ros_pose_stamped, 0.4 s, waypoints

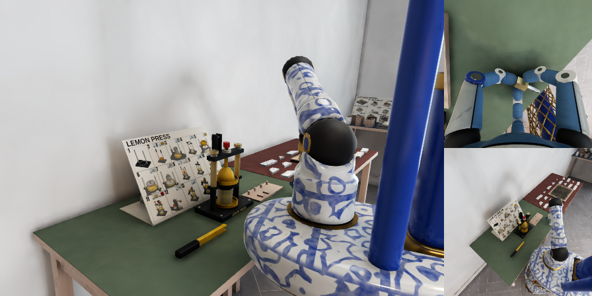R 162 -491 9, 0 -1 -100, -95 32 -1, 15, tips 0 -11 132, 16 9 132, -15 8 132. Base. Camera 24 691 493, 38 -89 -24, -92 -40 2
pose: {position: {x: 0.1625, y: -0.4912, z: 0.0085}, orientation: {x: 0.582, y: -0.813, z: 0.004, w: 0.001}}
gripper: {position: 0.0153}
thumb: {thumb_x: 0.0000, thumb_y: -0.0115, thumb_z: 0.1315}
index: {index_x: 0.0162, index_y: 0.0086, index_z: 0.1319}
middle: {middle_x: -0.0152, middle_y: 0.0079, middle_z: 0.1315}
base: {forward: 0.0000, left: 0.0000, turn_left: 0.000}

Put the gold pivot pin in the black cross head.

pose: {position: {x: 0.1715, y: -0.4860, z: 0.1618}, orientation: {x: 0.648, y: -0.761, z: 0.000, w: -0.002}}
gripper: {position: 0.0008}
thumb: {thumb_x: 0.0000, thumb_y: -0.0086, thumb_z: 0.1301}
index: {index_x: 0.0094, index_y: 0.0058, index_z: 0.1284}
middle: {middle_x: -0.0084, middle_y: 0.0052, middle_z: 0.1276}
base: {forward: 0.0000, left: 0.0001, turn_left: 0.000}
